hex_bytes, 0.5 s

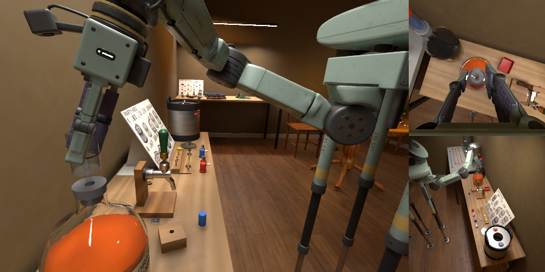R -161 93 250, -36 93 -12, -32 0 95, 35. Base. Camera 403, 1 29 96, 100 -3 0

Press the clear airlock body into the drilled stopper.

7A07FD8EF800800800C81800800800
